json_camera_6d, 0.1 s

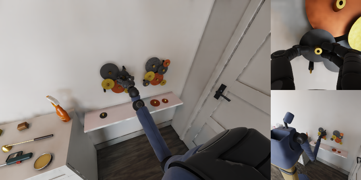R -108 -124 959, -37 -57 73, -93 22 -30, 31, tips 0 -27 158, 15 27 160, -15 26 160. Base. Head -30 38. Camera 885, 0 -79 -61
{"arm": {"position": [-0.108, -0.124, 0.959], "rotation": [-0.008, 0.792, 0.610, -0.929, 0.220, -0.296], "gripper": 0.031, "thumb": [0.000, -0.027, 0.158], "index": [0.015, 0.027, 0.160], "middle": [-0.015, 0.026, 0.160]}, "base": [0.000, 0.000, 0.000], "head": [-0.519, 0.658]}

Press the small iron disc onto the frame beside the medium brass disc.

{"arm": {"position": [-0.107, -0.124, 0.957], "rotation": [-0.008, 0.792, 0.610, -0.929, 0.220, -0.296], "gripper": 0.031, "thumb": [0.000, -0.027, 0.158], "index": [0.015, 0.027, 0.160], "middle": [-0.015, 0.026, 0.161]}, "base": [0.000, 0.000, 0.000], "head": [-0.519, 0.658]}
